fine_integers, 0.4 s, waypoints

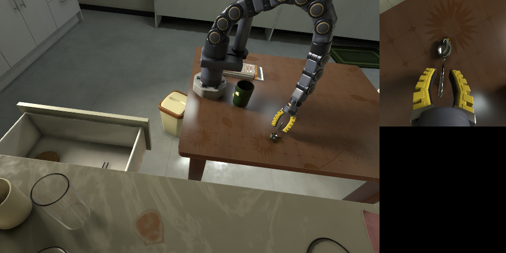R 228 302 120, 32 -22 -92, -56 -83 1, 28. Camera 847 -50 739, -66 -2 -75, -11 99 7
22779,30154,12004,28371,-8580,5786,2760

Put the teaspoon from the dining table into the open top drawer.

22792,30151,10491,28384,-8599,5776,2589
